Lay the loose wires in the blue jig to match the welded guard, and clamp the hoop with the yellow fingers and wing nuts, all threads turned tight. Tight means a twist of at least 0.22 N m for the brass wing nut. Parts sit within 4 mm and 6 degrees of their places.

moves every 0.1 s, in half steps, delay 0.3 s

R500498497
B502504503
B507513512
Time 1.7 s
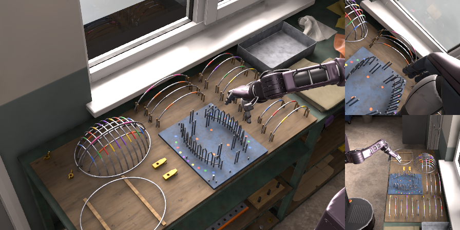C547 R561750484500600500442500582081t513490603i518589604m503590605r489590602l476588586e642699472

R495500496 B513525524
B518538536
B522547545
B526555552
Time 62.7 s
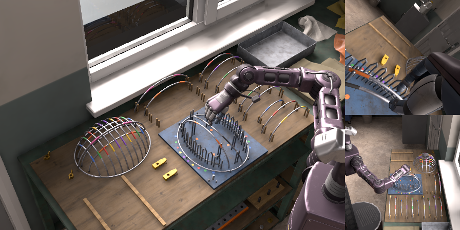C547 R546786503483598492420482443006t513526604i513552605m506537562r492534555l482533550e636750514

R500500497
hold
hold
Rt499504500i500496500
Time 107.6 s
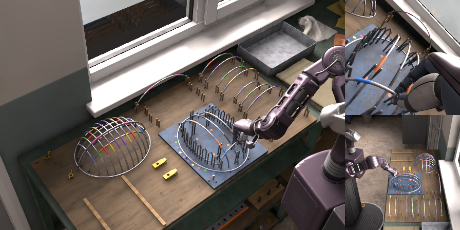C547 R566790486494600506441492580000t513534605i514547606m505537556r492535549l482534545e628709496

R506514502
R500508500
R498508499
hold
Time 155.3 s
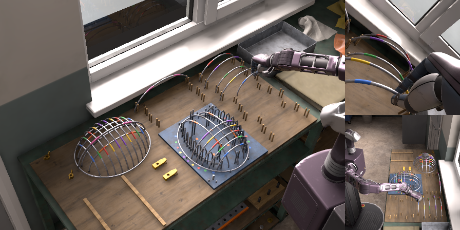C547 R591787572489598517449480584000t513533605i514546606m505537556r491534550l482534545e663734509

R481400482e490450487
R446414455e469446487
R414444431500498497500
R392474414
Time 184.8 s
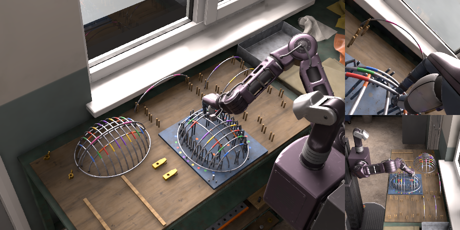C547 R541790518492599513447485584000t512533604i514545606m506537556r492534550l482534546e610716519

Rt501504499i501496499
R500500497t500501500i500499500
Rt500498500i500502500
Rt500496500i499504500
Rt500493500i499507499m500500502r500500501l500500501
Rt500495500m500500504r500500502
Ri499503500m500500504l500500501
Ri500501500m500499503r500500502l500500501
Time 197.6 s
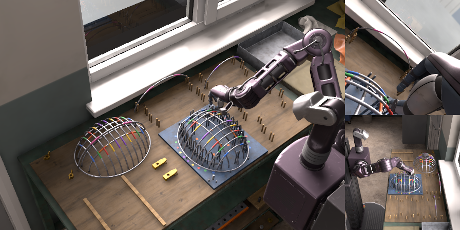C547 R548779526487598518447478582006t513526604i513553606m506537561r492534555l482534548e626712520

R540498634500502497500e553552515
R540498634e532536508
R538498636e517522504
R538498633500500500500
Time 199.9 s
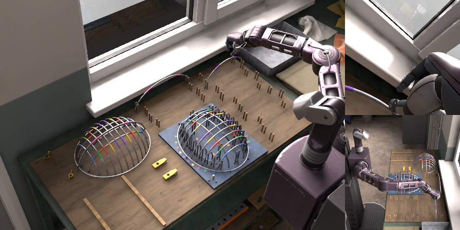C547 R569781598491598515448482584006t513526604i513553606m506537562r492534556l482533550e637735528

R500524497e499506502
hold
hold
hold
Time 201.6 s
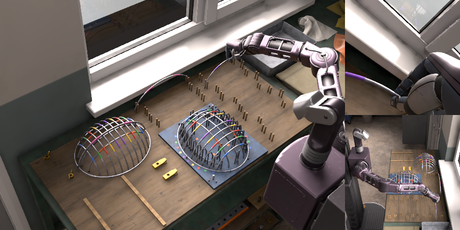C547 R569790598490598515449482584000t512531604i514545606m506537560r492534553l482533548e637738529

R500496497
R500488497m500500498r500501498l500501499
R499478494
R501460496
R501448496
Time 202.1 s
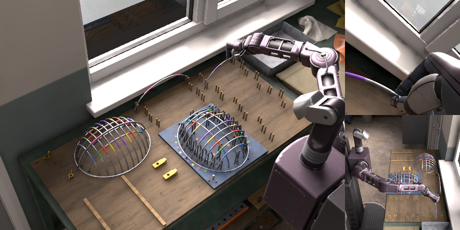C547 R569789598490598515449482584000t513531604i514544606m506537556r492534551l482533546e637738529

R500446497
R498458496
R500476497
hold
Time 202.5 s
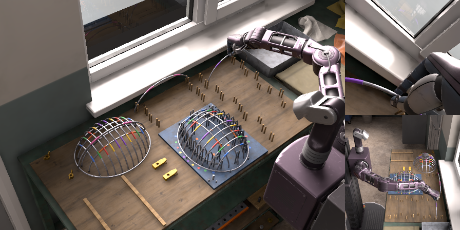C547 R569781598489598515449481584000t513531604i514544606m506537555r492534550l482534546e637734528

hold
R500498497
hold
R500486497
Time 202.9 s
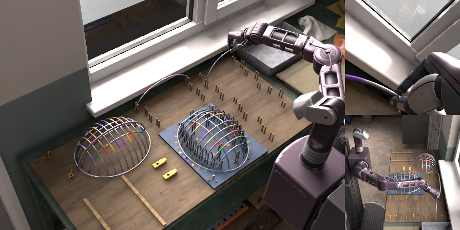C547 R569778598490598515449482584000t513531604i514544606m506537555r492534550l482534546e637734528

R500466497
R498438493
R496412489e495462491
R491406464e504452485
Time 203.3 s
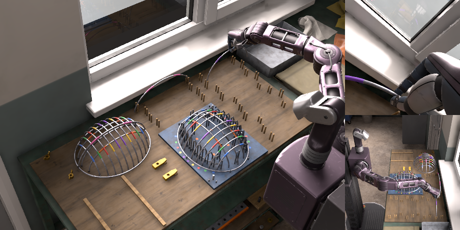C547 R569776598490598515449482584000t513531604i514544606m506537555r492534550l482534546e637733528

R480420427e519450480
R474450393e532458480
R470476376498498499500e531466481
R466494368e521470484
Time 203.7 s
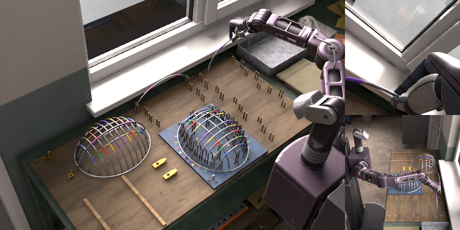C547 R567759591490598515449481584000t513531604i514544606m506537555r492534550l482534546e639724525

R466502368
R465500367
R466500365
R466500365e477464484
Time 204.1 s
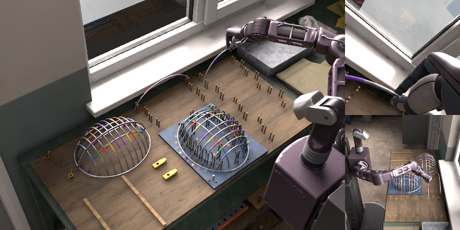C547 R561756567490598515448482583000t513531604i514544606m506537555r492534550l482534546e643718521

R466500365e466458482
R466500365e455456479
R466500365497498497500e445448470
R466512371e435442459
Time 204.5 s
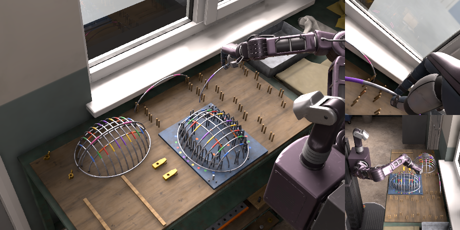C547 R555756541490598515448482583000t513531604i514544606m506537555r492534550l482534546e639711518

R467532377e424438448
R475560402e422460459
R486584442e432498488
R495588475e446524512
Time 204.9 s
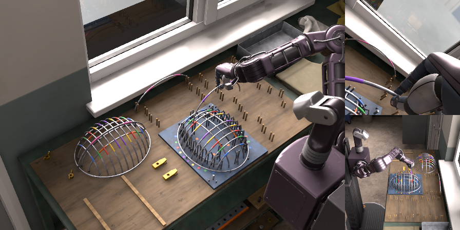C547 R548759515490598515447483583000t513531604i514544606m506537555r492534550l482534546e626700511

R498572493e462530518
R500544497
R500520497
hold
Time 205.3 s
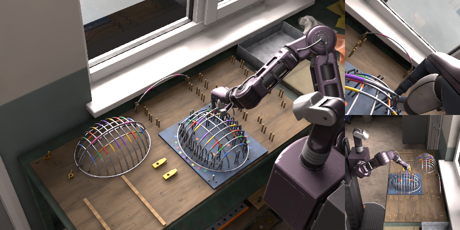C547 R546775508491599514447483583000t513531604i514544606m506537555r492534550l482534546e615701510

hold
R498494499503500503500
R497494497505500504500
R498504496
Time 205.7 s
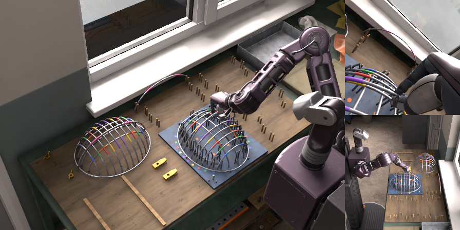C547 R546777508491599514447483583000t513531604i514544606m506537555r492534550l482534546e613703511

R498520496
R500530497
R500530500
R507528504
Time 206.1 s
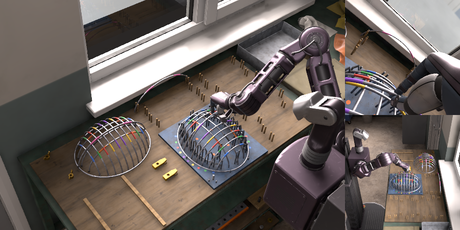C547 R546778508489598516448481583000t513531604i514544606m506537555r492534550l482534546e612704512

R514526509
R512522507
R505516504e496508505
R501512498e493502499
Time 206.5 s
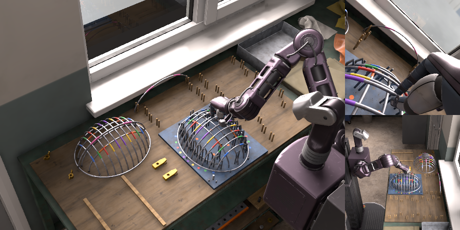C547 R548784509489598516447481583000t513531604i514544606m506537555r492534550l482534546e611708514

R500508497
hold
hold
hold
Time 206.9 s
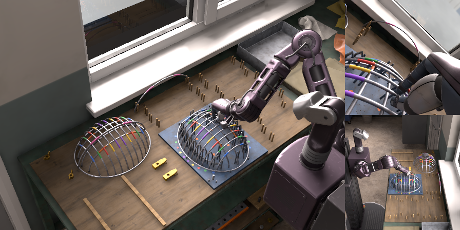C547 R548787509489598516447481583000t513531604i514544606m506537555r492534550l482534546e610709515

hold
Rt500503499i500497499
Rt501500500i500499500
Rt500498500i500502500
Rt500496500i500504500
Rt500494500i499511500m500500502r500500501l500500501
R500496497t500494500i498513500m500500504r500499503
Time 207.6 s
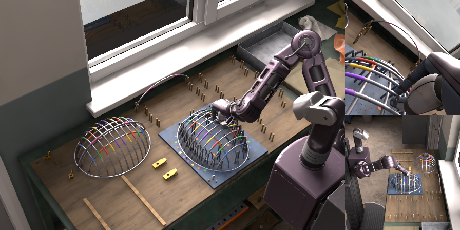C547 R548787510489598516447481583000t513530605i514545606m506537555r492534550l482534546e610709515

R498474496t500499500i499506499m500500505r500499504l500500502
R494452501502500501500i500500499m500500502r500500504
R470448533t500502500m500500502r500500502
R441460568504500501500r500500502l501499503e504496498
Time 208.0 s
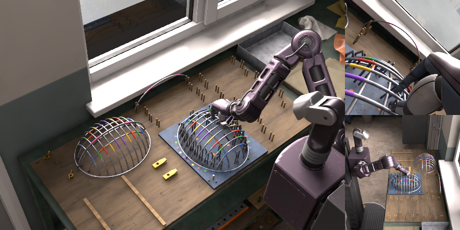C547 R548786509489598516447481583009t512524605i512555606m506537559r492534553l482534547e611708514

R419480594m499500502e482516506
R411494605504500501500e469544521
R408500611503502503500m500500501e460558527
R410502609505502504500m500500501e451558519
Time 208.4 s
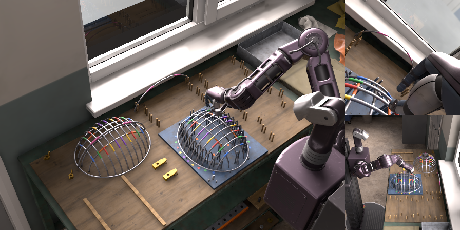C547 R539778521489598517448479583006t512526605i513553605m506537561r492534556l482533550e612707514

R409502607e444566514
R409502607506500502500
R412504604506500502500
R417506597506500505500e419580488
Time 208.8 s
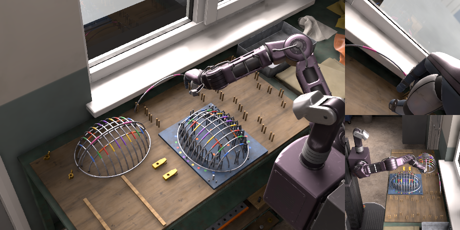C547 R521778543488597519448478583006t512526605i513553605m505537562r492534556l482533550e603718518

R436518574e432578485
R461526548
R481520520504500501500
hold
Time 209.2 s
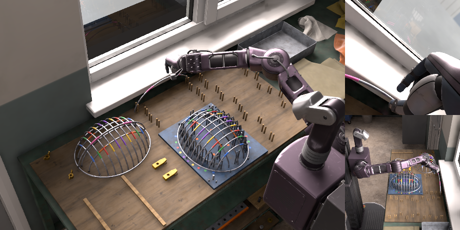C547 R505780562487597521449476582006t512526605i513553605m505537562r492534556l482533550e588733516

hold
R500500497
hold
R498510499
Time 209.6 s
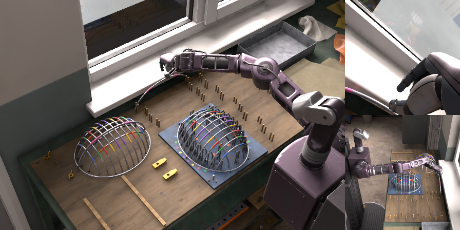C547 R503782565486597522449474582006t512526605i513553605m505537562r492534556l482533550e585737515

R500526497
R500540497
R500542497502502501500
R500532497
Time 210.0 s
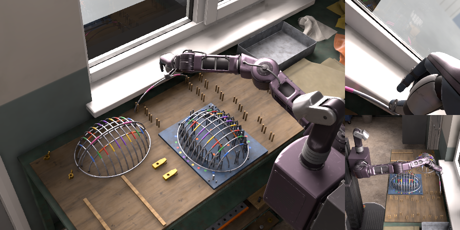C547 R503785566486597522449474582006t512526605i513553605m505537562r492534556l482533550e585739515

R498516496
hold
hold
hold
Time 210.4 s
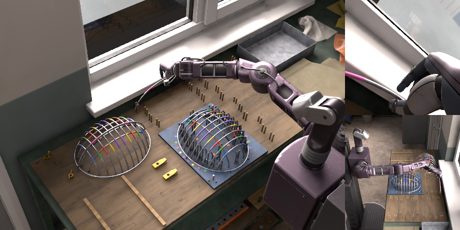C547 R502791566486596523450473582006t512526605i513553605m505537562r492534556l482533550e584742515

hold
hold
R501498498
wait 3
Rt500505500i500495500
hold
Rt500505500i500495500
Rt500505500i501494500
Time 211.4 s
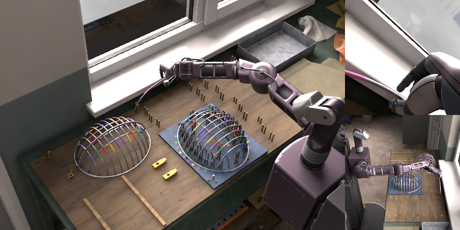C547 R502791566486596523450473582006t512526605i513553605m505537562r492534556l482533550e584742515

Rt500505500i501495500
hold
Rt501505498i501494498m500500499r500500499l500500499
Rt501506497i501492497m500500497r500500497l500500498
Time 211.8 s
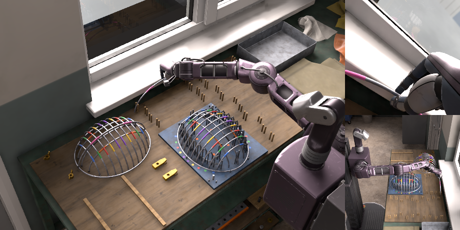C547 R502791566486596523450473582000t513532605i513547606m505537562r492534556l482533550e584742515

Rt501508497i501492497
Rt501509497i501491497m500500497l500500498
Rt501509498i501492498m500500497r500500498l500500498
Rr500500498
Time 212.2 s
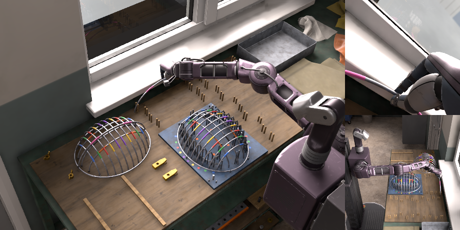C547 R502791566486596523450473582000t513532605i514545606m505537561r492534554l482533549e584742515

R500492497
R500484497m500500498r500501498l500501498
R503470497
R503454497
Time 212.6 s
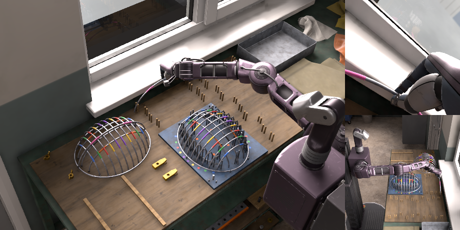C547 R502791566486596523450473582000t512532605i514545606m505537557r492533552l482533547e584742515

R500446497
R500452497
R500466497
hold
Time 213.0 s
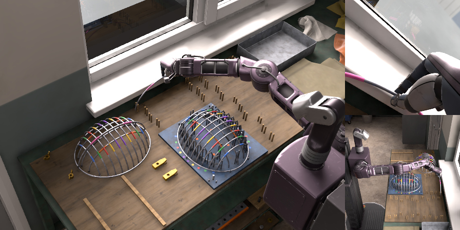C547 R503785566486596523450473582000t512532605i514545606m505537556r492534550l482534545e585739515

R500494497
hold
hold
R500478497
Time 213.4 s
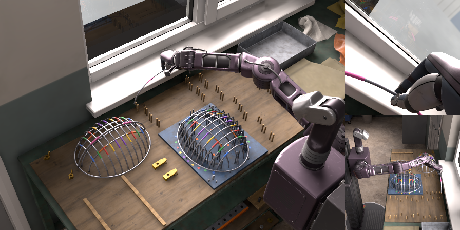C547 R503779566486596523450473582000t512532605i514545606m505537556r492534550l482534545e585737515

R501454496500498500500e502474494
R506426489500494500500e514456496
R515412479500486500500
R532426459498472499500
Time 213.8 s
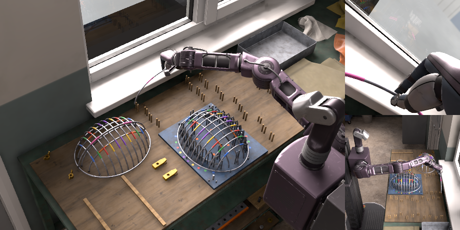C547 R503777566486596523450473582000t512532605i514545606m505537556r492534550l482534545e585735514

R547456440498456499500
R556482429498446499500
R558494426498446499500e604486534
R557498425498444499500e595494526
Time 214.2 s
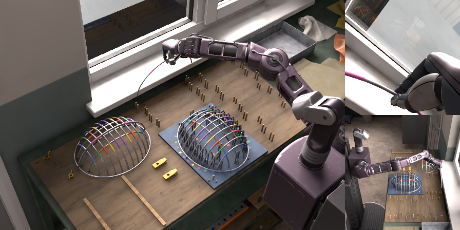C547 R506763560484596520439474575000t512532605i514545606m505537556r492534550l482534545e597725518

R555500424497444497500
R555500424497444497500
R557500425498444499500
R556500427498444499500
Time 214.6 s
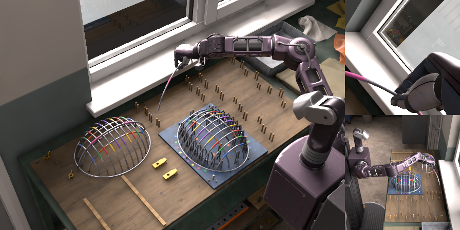C547 R518761546478597513416474547000t512532605i514545606m505537556r492534550l482534545e616723524

R556500427497444497500
R554500425497444497500e548526508
R555502424497444497500
R554500425498444499500
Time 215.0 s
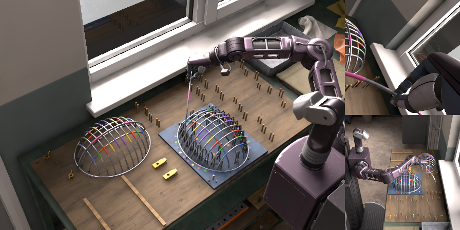C547 R529761532475597504404475513000t512532605i514545606m505537556r492534550l482534545e630728527

R556504427497444497500
R551522428497446497500
R548546433497450497500
R533574454498466499500t502510497i501493498r499501499e515538504
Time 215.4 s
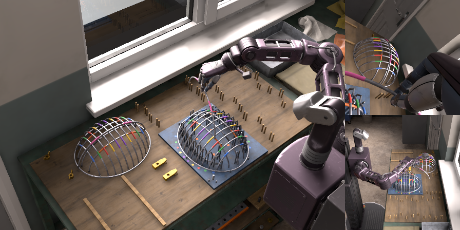C547 R540761517477597494406476477000t512532605i514545606m505537556r492534550l482534545e638734528

R518590476498482499500e512540505
R506584489
R499560494
R500532497
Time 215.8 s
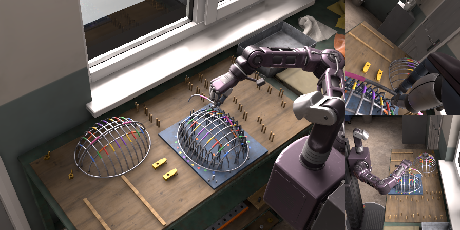C547 R548771506480597487416477451000t512532605i514545606m505537556r492535549l482534545e641741529

R500510497
R500500497
hold
hold
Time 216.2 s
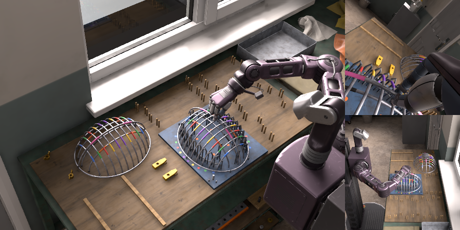C547 R548782506481597486416476450000t513532605i514545606m505537556r491535549l482534545e641746529

hold
R498500499503498497500
R496504499504496495500
R496512499
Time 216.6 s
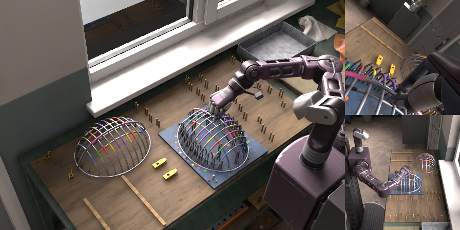C547 R548782506481597486416477450000t513532605i514545606m505537556r491535549l482534545e641746529

R498518499
R500518497
R500514497
hold
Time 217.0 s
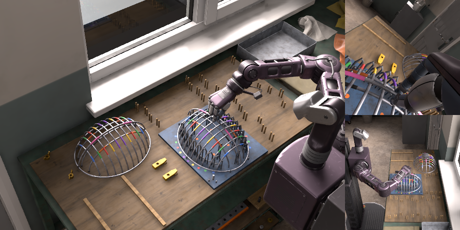C547 R548784506483598488417479449000t513532605i514545606m505537556r491535549l482534545e639746530

hold
hold
Rt502508497i501494498
Rt501504499i501498499
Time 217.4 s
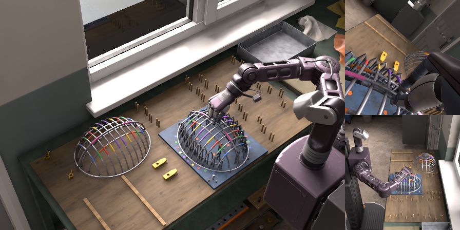C547 R548786506483598488417479449000t513532605i514545606m505537556r491535549l482534545e639747530

Rt500499500i500501500
Rt500498500i500503501
Rt500496500i499506501
R500496497t500493499i498511499m500500503r500500502l500500501
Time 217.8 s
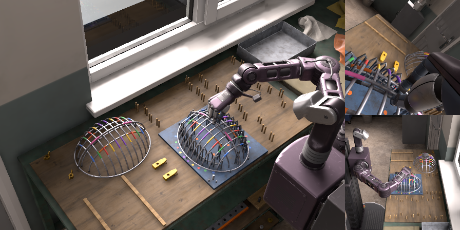C547 R548786506483598488417479449000t513531605i514544606m505537556r491535549l482534545e639747530

R500478497t500495499i499508499m500500505r500500503l500499503
R501460498t500499499i500504498m500500502
R501450498i500501500m500500502l501499503
R500454497m500500502r500500502
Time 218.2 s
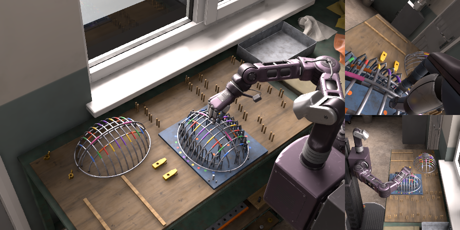C547 R548785506483598488417479449005t513526605i513550606m505537557r491535550l482534545e639746530

R500470497e500478497
Rm500500502l500500501e501490498
Rr500500501l500500501
Rm500500501
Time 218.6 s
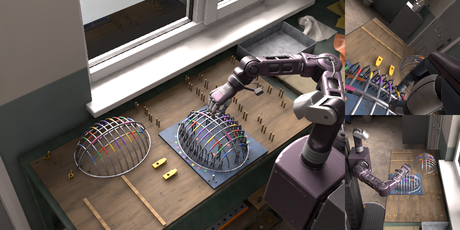C547 R548776506483598488417479449006t513526604i513553606m505536561r491535553l482533549e639743529

Rr500499501
hold
hold
R497500497
Rr500500501
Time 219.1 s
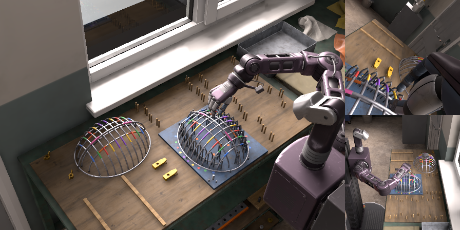C547 R548776506483598488417479449006t513526604i513553606m505536562r491534555l482533550e639742529

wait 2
R500498497
R500490497e503490500
R500476497e503474500
R500460497e503458500
R500446497e503450500
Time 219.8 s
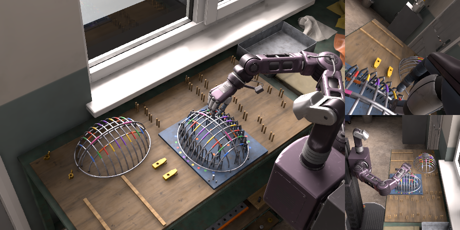C547 R548776506483598488417479449006t513526604i513553606m505536562r491534556l482533550e639742529

R500438497e503446500
R500442497e501448498
R500454497e500458500
R500458497e500460500
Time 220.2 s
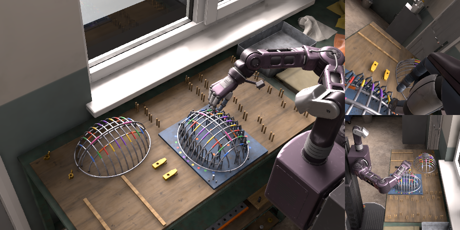C547 R548767506483598488417479449006t513526604i513553606m505536562r491534556l482533550e639732529

R500460497e502460501
R500460497e502456501
R500466497e502458501
R498480499
